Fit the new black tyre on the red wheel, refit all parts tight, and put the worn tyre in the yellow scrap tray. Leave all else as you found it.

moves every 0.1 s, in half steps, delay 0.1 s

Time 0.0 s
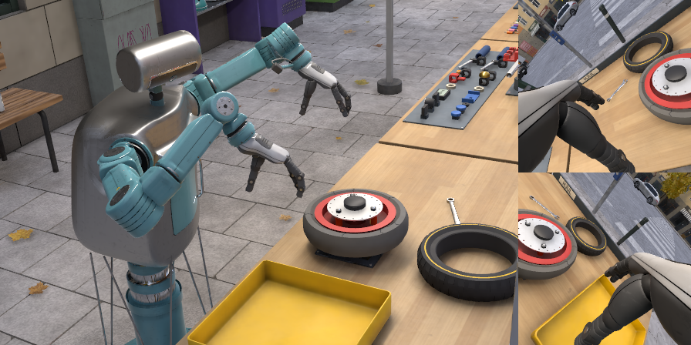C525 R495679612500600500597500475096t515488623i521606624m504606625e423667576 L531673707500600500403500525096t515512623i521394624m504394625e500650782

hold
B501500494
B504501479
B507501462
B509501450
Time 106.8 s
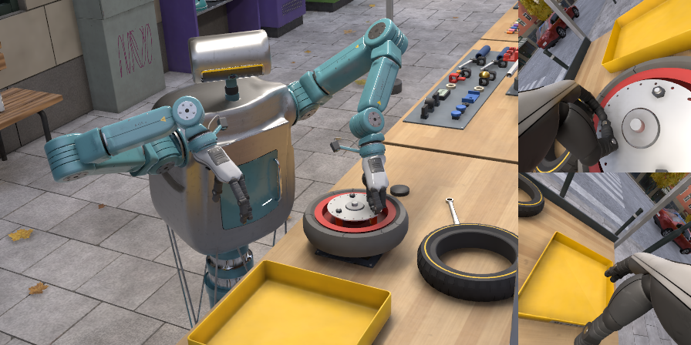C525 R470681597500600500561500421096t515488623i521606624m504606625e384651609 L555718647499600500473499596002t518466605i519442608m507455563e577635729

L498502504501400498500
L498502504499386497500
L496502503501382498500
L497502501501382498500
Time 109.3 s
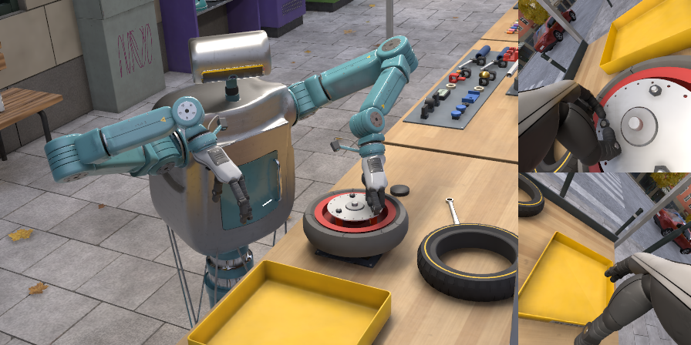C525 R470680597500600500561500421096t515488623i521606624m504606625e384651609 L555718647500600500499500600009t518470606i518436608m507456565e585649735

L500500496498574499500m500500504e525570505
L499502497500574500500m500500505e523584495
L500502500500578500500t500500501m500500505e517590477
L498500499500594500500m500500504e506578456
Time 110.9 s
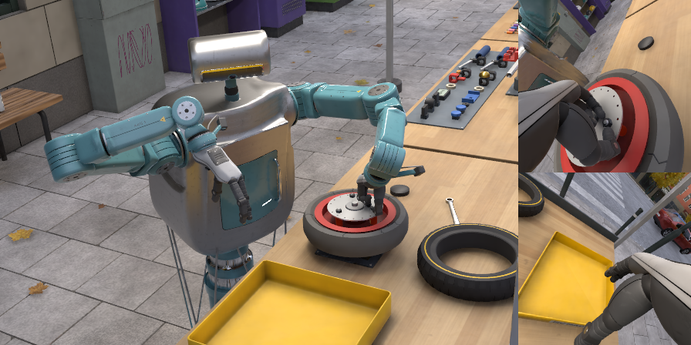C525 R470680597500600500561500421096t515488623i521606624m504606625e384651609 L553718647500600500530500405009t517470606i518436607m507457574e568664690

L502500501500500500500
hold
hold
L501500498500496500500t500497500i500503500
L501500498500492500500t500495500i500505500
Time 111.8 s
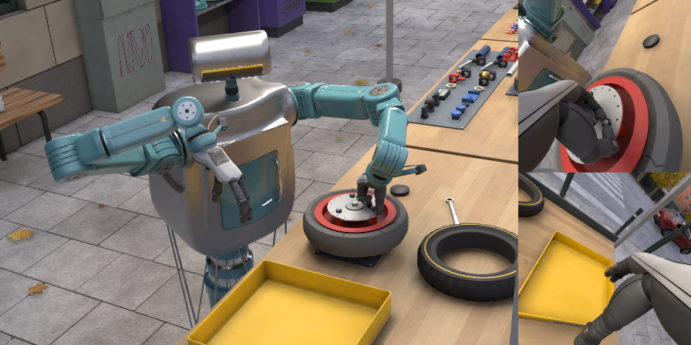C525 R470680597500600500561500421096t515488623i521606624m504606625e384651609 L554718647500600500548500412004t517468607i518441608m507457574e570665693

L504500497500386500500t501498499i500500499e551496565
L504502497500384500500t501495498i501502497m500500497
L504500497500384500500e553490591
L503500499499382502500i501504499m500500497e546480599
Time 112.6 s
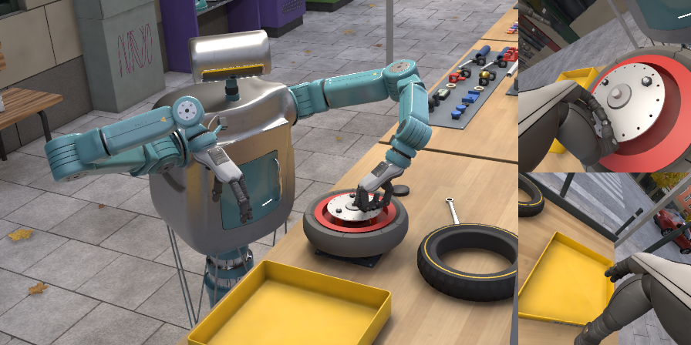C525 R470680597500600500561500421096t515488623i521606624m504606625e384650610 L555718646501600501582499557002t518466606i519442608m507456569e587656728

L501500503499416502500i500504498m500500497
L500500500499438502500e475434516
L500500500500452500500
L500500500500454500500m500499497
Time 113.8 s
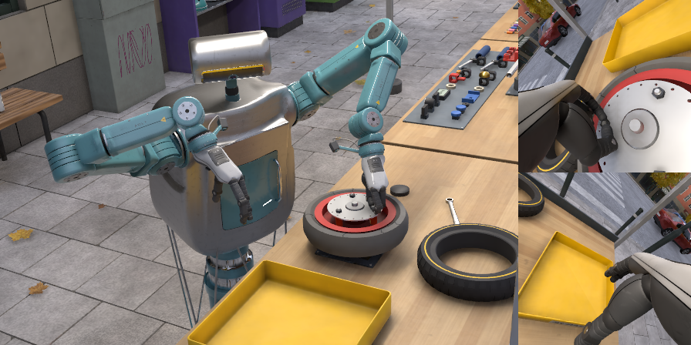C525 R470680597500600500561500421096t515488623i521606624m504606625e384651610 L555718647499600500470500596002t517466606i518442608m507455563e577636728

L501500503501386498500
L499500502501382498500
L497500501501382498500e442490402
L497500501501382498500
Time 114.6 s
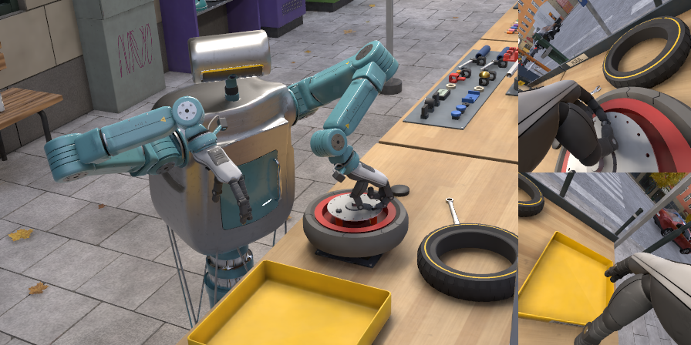C525 R470681597500600500561500420096t515488623i521606624m504606625e384651609 L555718648500600499407500463002t517466606i518442608m507455563e561641696

L497500501
hold
hold
Lt500499500i500502499
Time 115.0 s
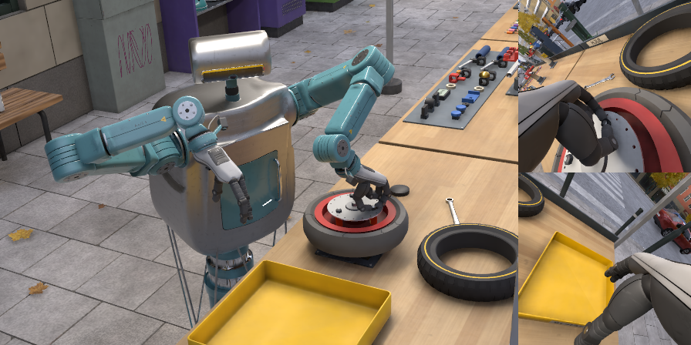C525 R470680597500600500561500421096t515488623i521606624m504606625e384651609 L555718648500600500411500454002t518466606i518442608m507455563e561641695

L500500500500504500500t500501500i500500501
L500500500500534500500i500499500
L502500501499580502500t500502500i500498500
L503500499499610502500t500503500i500498499e540480563
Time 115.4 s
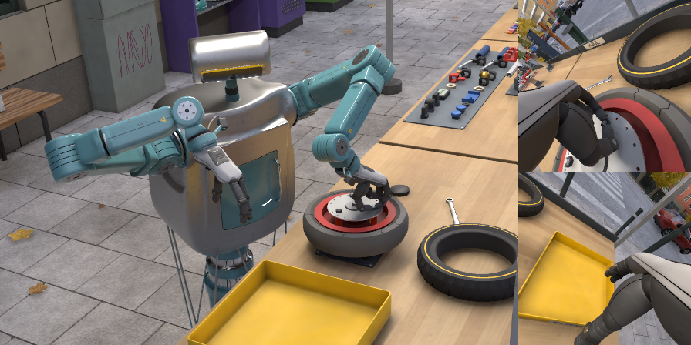C525 R470681597500600500561500421096t515488623i521606624m504606625e384651609 L555718648500600500404500471004t518467606i518440608m507455563e564640699

L503500499500620500500t500504500i500497500
L503500499500620500500t500502500e558502589
L503500499500620500500
L501504503500616500500e557524600
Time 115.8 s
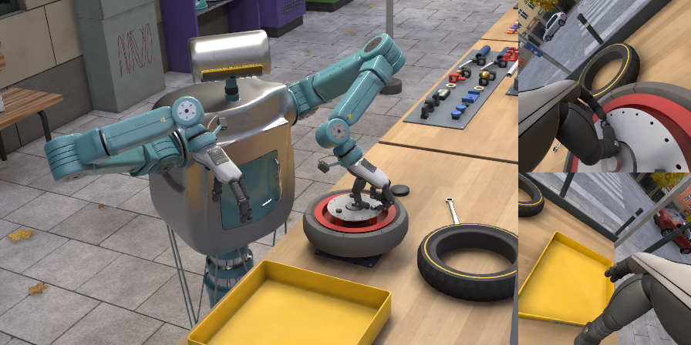C525 R470681597500600500561500421096t515488623i521606624m504606625e384651609 L555718647500600500416500555007t519468605i518437608m507455563e576640717

L500502500499612502500t498502501i499499500m500500501
L502500496500602500500m500501504e535528574
L504500497500588500500t500500501m500501505
L503500499499576502500m500501506
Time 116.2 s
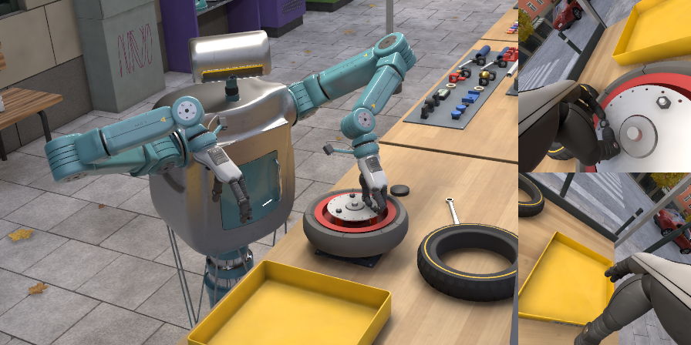C525 R470680597500600500561500421096t515488623i521606624m504606625e384651610 L555718647501600501480499598009t517470606i518437608m507456565e583645732

L500500496499570502500m500500506
L500500496498570499500e525562509
L499500497498572499500m500500503e533590502
L502502501500574500500e524590490
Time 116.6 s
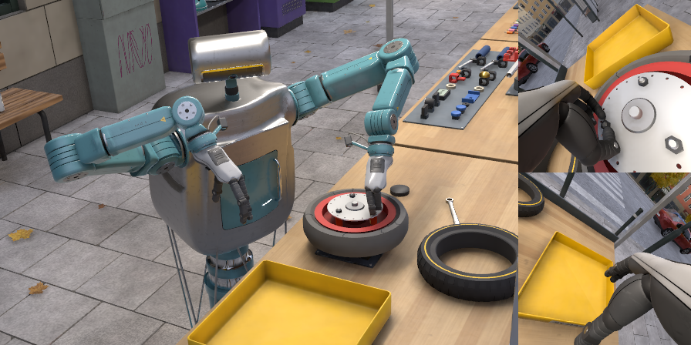C525 R470681597500600500561500421096t515488623i521606624m504606625e384651609 L555718646500600500532500595008t517470607i518436608m507457572e588657735

L500500500500582500500m499500502
L498500499500592500500
L496500498500602500500
L496502498500612500500e479522410
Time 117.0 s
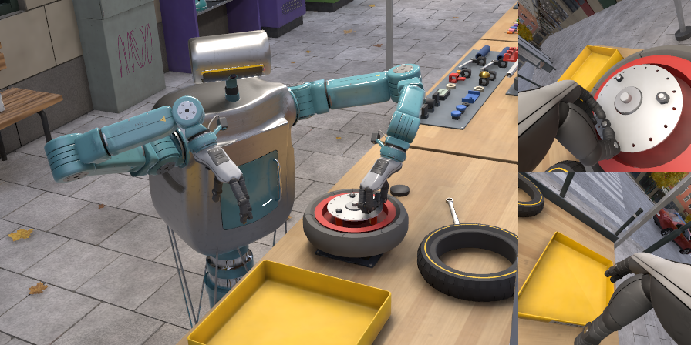C525 R470680597500600500561500421096t515488623i521606624m504606625e384651609 L555718647500600500581500559008t517470607i518436608m506457574e589669725

L496502500500618500500
L496500500498622499500
L497500501499622497500e446502395
L497500501499620497500
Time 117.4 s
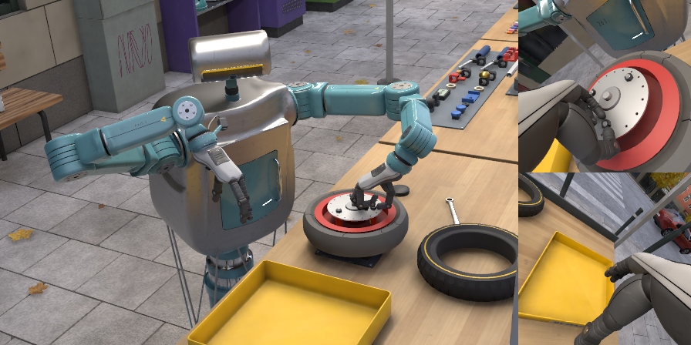C525 R470680597500600500561500420096t515488623i521606624m504606625e384651609 L554718646499600499597501476008t517470607i518436608m506457574e580672704

L496500503500620496500e438470418
L498502504500622496500e437442433
L503500504500602496500i500499500e450448454
L504498502501556498500
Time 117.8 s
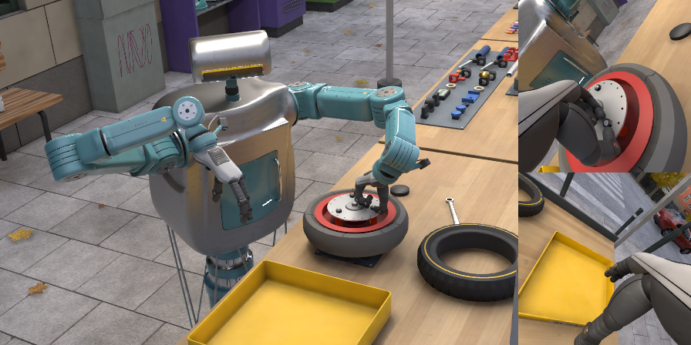C525 R470680597500600500561500421096t515488623i521606624m504606625e384650610 L553718647499600500544500410008t517470607i518436608m506457574e568664691

hold
hold
hold
L500500500499498497500t500495500i500505500
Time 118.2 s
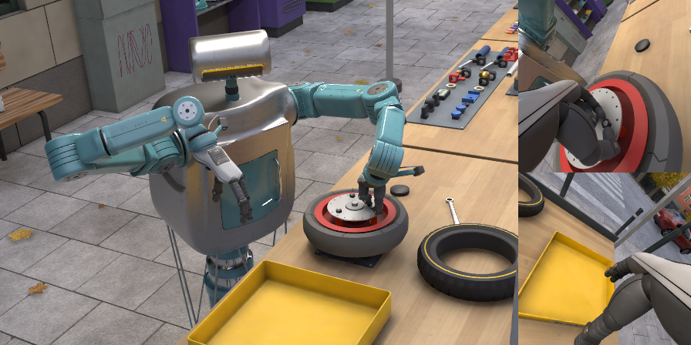C525 R470680597500600500561500421096t515488623i521606624m504606625e384650610 L554718647499600500530500405009t517470607i518436608m506457574e567663690

L500500500500492500500
L501500498500482500500i501505500
L501502498500466500500t500502499i501506499
L500502500500434500500i500503499e525504525
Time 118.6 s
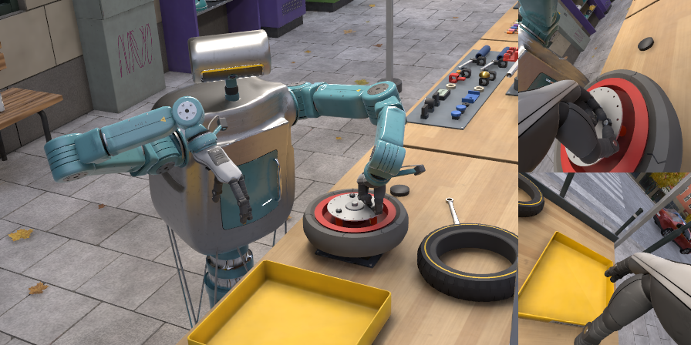C525 R470680597500600500561500421096t515488623i521606624m504606625e384650610 L554718647500600500539500408003t517467607i518440608m506457574e568664691

L501500498500402500500t501500499
L504498497500386500500t501496498i500502498m500500497e552494567
L504500497500384500500i501503498
L503500499500382500500t500496499i501504498m501500497e553486594
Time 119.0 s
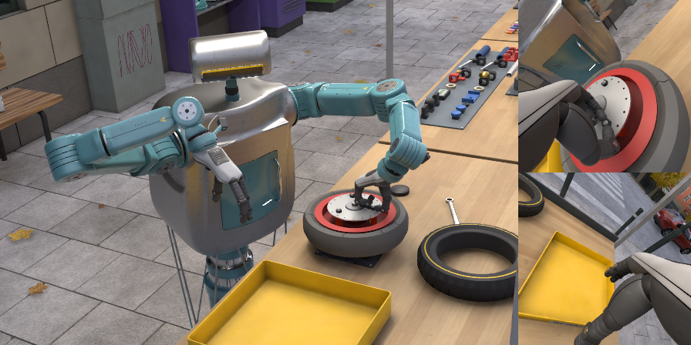C525 R470681597500600500561500421096t515488623i521606624m504606625e384651609 L554718646501600500590500456003t518467606i518442607m506457572e578663703

L503498499497382501500m501500497
L502498501497382501500m500500497e537472603
L502498501499384502500m500500497
L502498501499390502500i500504498m500500497e507452582
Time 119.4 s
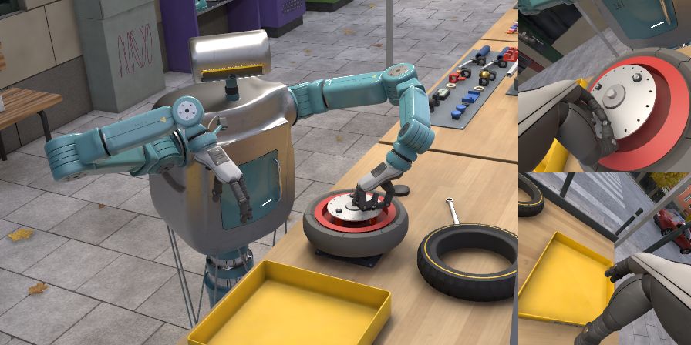C525 R470680597500600500561500421096t515488623i521606624m504606625e384650610 L555718646501600501592499539002t517466606i519442607m506457569e586658724

L502498501497396501500
L501498503497414501500t501497498m500500497e477424538
L499498502497436501500
L497500501500450500500
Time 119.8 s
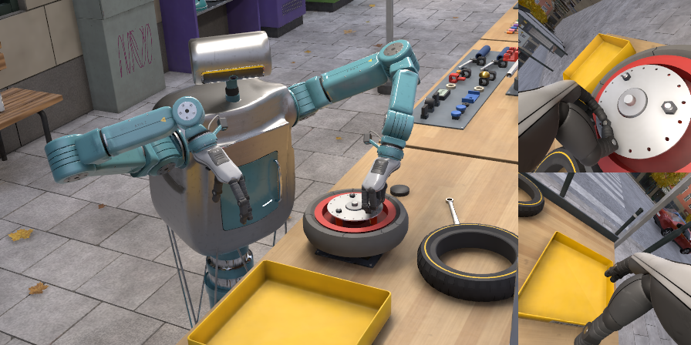C525 R470680597500600500561500420096t515488623i521606624m504606625e384651610 L555718647500600500546500589002t517466606i518442608m507457565e582643732

L497500501500454500500m500499498
L499500502501454498500e456438485
L499498502503454499500e472466489
L499500502502452501500e488486493
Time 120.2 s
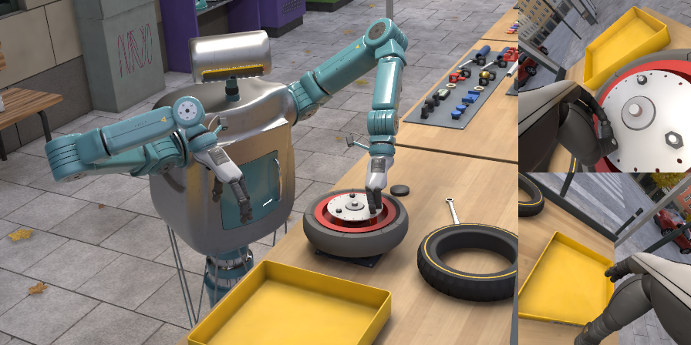C525 R470680597500600500561500421096t515488623i521606624m504606625e384651609 L555718647500600500513500599002t517466606i518442608m507456563e574631730

L499500502500452500500e503506495
L497500501499450497500e516520495
L500500500499446497500e520532488
L500500500501424498500e520542468
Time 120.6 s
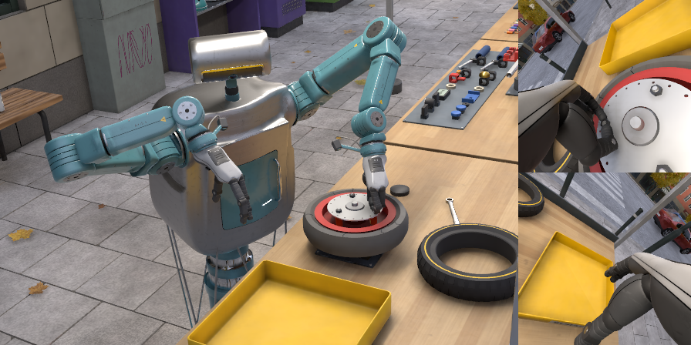C525 R470680597500600500561500421096t515488623i521606624m504606625e384651609 L555718647500600500477500597002t517466605i518442608m507456563e576634729

L499500502500400500500e501526441
L499498502500386500500
L497498501501382498500
L497498501502382496500e436488401
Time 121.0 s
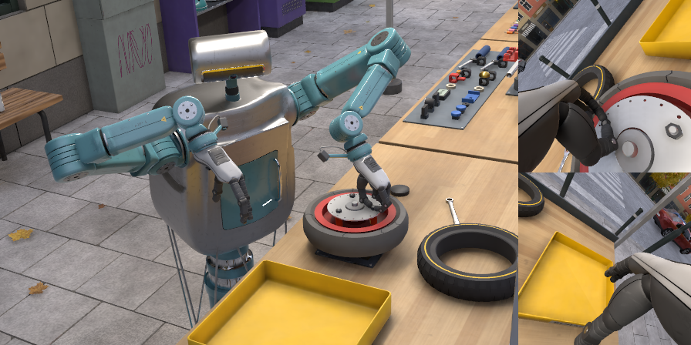C525 R470680597500600500561500421096t515488623i521606624m504606625e384651610 L555718648498600500418499558002t518466605i518442608m507456563e572637713

L497500501502382496500
L496498500501382498500e459528420
L496498500501386498500
L496500500503424499500
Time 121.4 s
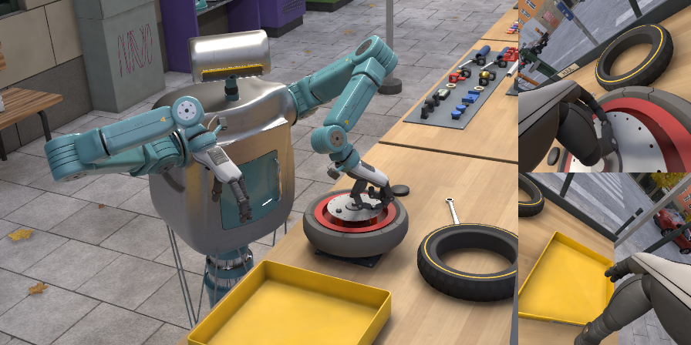C525 R470681597500600500561500420096t515488623i521606624m504606625e384651610 L555718648500600499403499476002t518466606i518442608m507456563e562640697

hold
hold
Lt501499500i501504498m500499500
Lt500500501i500503499m500500501
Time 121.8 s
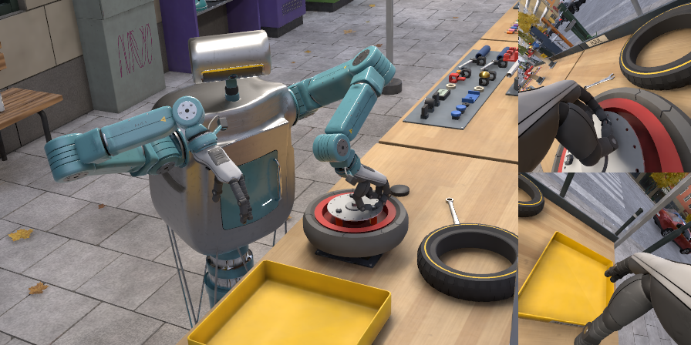C525 R470680597500600500561500421096t515488623i521606624m504606625e384651610 L555718648500600500411500454002t518466606i518442608m507455563e561641695

Lm500500503
Li500502499m500500501
L498500499500502500500t500499499i500501500m500500499
L500500500500526500500t500500499i500499500
L502500501500570500500t500501499i500499499
L502500501500606500500t500503500i500498499
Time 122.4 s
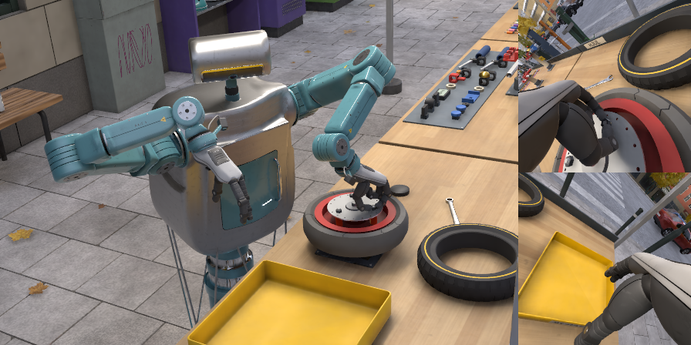C525 R470681597500600500561500421096t515488623i521606624m504606625e384651610 L555718648500600500405500468003t518466606i518440609m507455563e564640698

L503500499500618500500t500503500i500497499e551488576
L503500499500620500500t500503500i500497500
L503500499502620501500t500501500i499497500m500500501e559512596
L502502501502618501500m500500502
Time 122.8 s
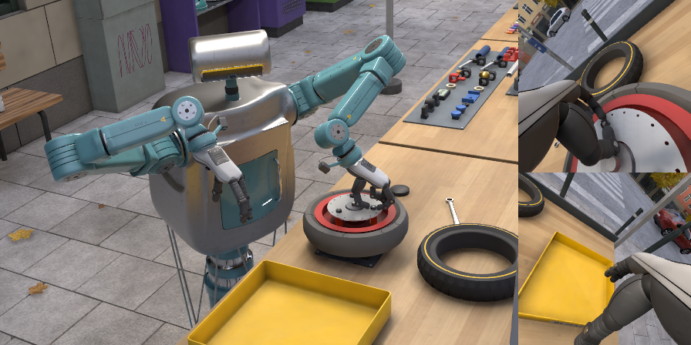C525 R470680597500600500561500421096t515488623i521606624m504606625e384651610 L555717647500600500414500551007t519468605i518437608m507455563e576640716

L500502500499614502500t499502501i500499500e548530595
L501500498499604502500m500501505
L502498496497590501500m500501507
L504500497500578500500m500501507
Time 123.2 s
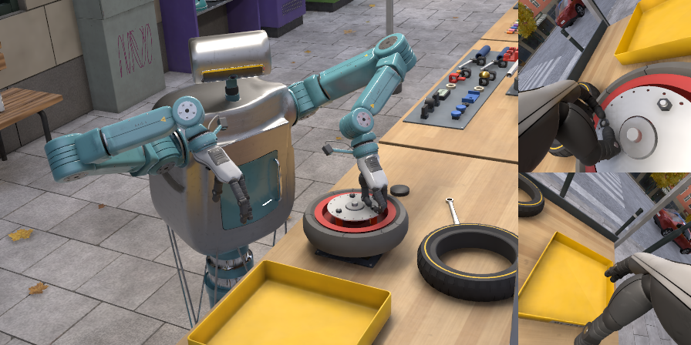C525 R470680597500600500561500421096t515488623i521606624m504606625e384651610 L555718647500600501477499597009t518470606i518436608m507456567e584646733

L502500496500574500500m500500505
L500500496500574500500e524558511
L500500496498574499500e530586500
L501502498500576500500e524594490
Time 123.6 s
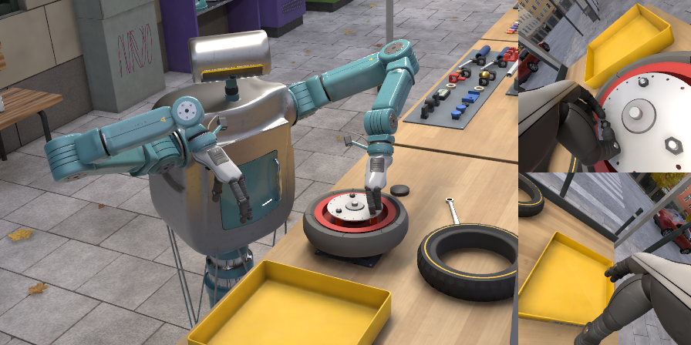C525 R470680597500600500561500421096t515488623i521606624m504606625e384651609 L555717646500600500531500595009t518470606i518436608m507457573e588658735

L500502500500588500500m500500501e513588468
L497500501500602500500
L496502500500614500500
L496500498500620500500
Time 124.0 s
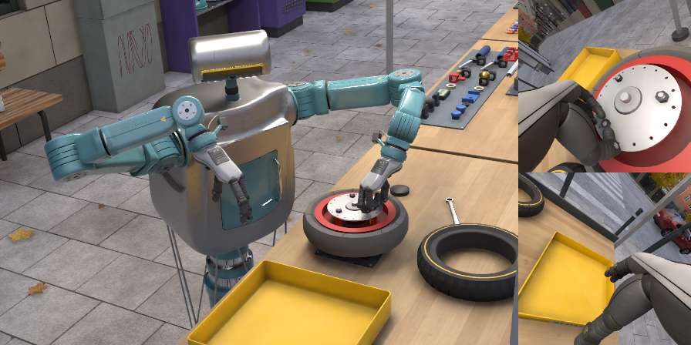C525 R470680597500600500561500421096t515488623i521606624m504606625e384651610 L555718647500600501584500555009t518470606i518436608m507457574e589672724

L496500498500622500500e461512394
L496500500498622499500e452492393
L495500502499620497500
L497500501500620496500e440480410
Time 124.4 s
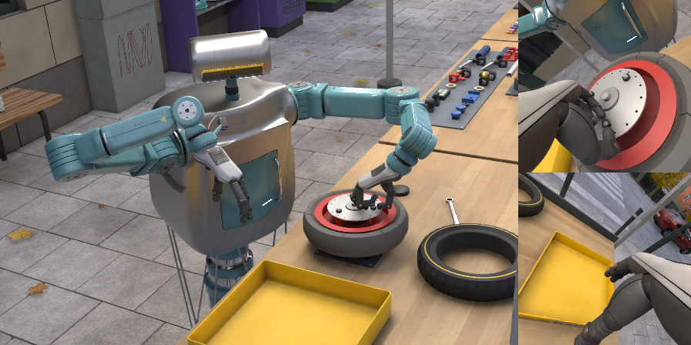C525 R470681597500600500561500421096t515488623i521606624m504606625e384651609 L554718647499600499595501470009t518470606i518436608m507457574e579673703

L497500501500622496500e435452423
L499498502500622496500e439442441
L503496504502590496500e457452467
L504500502501542498500
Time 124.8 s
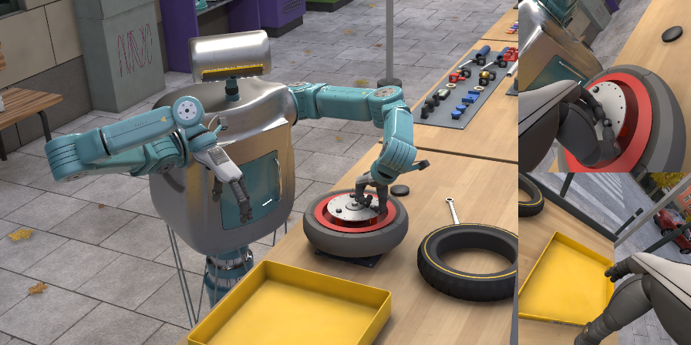C525 R470680597500600500561500421096t515488623i521606624m504606625e384651610 L553718647499600500539500408009t518470606i518436608m507457574e568664690

hold
hold
hold
L498500499500496500500t500495500i500505500
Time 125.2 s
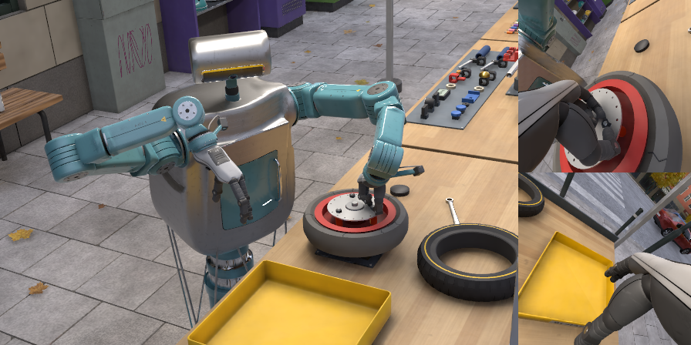C525 R470680597500600500561500421096t515488623i521606624m504606625e384651610 L554718647500600500529500404009t518470606i518436608m507457574e567663690

L500500500500492500500
L501500498500482500500i500505500
L501500498500466500500t500502500i500505500
L500500500500434500500i500501500
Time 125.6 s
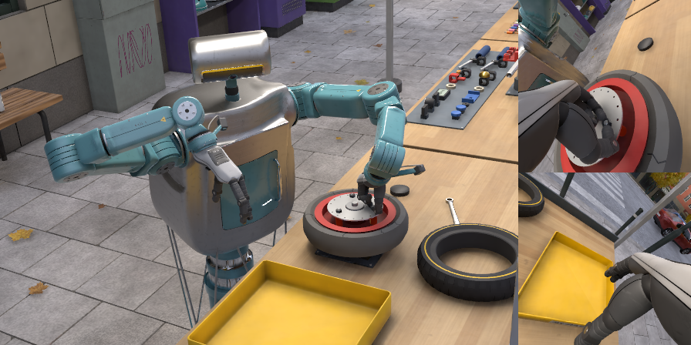C525 R470680597500600500561500421096t515488623i521606624m504606625e384651609 L554718647500600500539500408003t517467606i518440608m507457574e568664691

L503500499500402500500t501499499i501502498m500500498e541500546
L504500497500386500500t501496498i501503497m500500497
L504498497500382500500t501495498i501504498m500500497e556492581
L503498499500382500500m500500497
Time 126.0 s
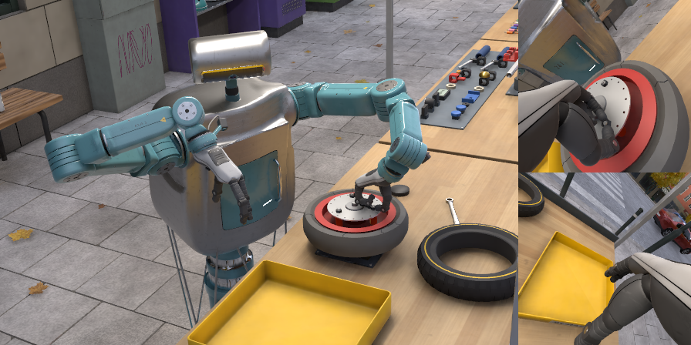C525 R470681597500600500561500421096t515488623i521606624m504606625e384651609 L554718646501600500590500455003t518467606i519442607m507457572e578664703

L503498499500382500500m500500497e546480599
L503500499497384501500m500500497
L502498501497384501500m500500497e525462599
L501498503497390501500m500500497
